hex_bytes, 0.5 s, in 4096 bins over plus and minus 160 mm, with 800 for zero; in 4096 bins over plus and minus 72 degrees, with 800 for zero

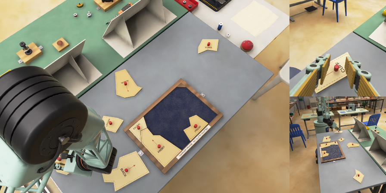R -413 1062 197, -72 68 14, 19 0 98, 42. Base. Camera 1121, -3 91 42, 100 3 0

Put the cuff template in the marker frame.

7808038A7800800800D1A800800800
